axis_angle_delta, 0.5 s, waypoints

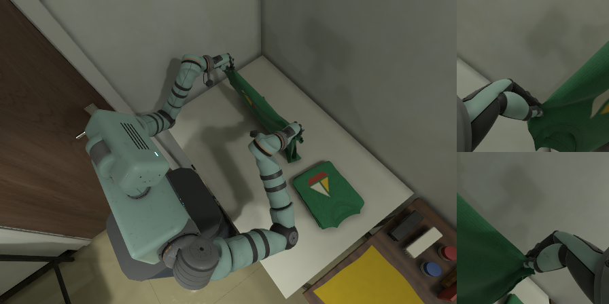R 561 -43 1023, 42 2 -91, 91 4 42, 0, tips 14 34 105, 19 43 106, 3 38 104. L 543 363 1023, 42 2 -91, -91 -4 -42, 0, tips 14 -32 105, 19 -44 106, 3 -42 106. Base. Camera 207 -332 1859, 12 40 -91, 84 -53 -12

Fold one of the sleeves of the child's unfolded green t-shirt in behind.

right position: 1.1 0.0 1.9; rotation: 0.22 0.97 0.03 0.9; gripper: 0.1; thumb: 0.9 5.1 -4.6; index: -0.7 -3.8 -3.0; middle: 0.3 -1.7 -1.3
left position: 1.2 -0.1 1.1; gripper: 0.0; thumb: 1.0 -5.3 -4.6; index: -0.6 3.9 -3.0; middle: 0.3 2.0 -1.5
base: 0.0 0.0 0.0
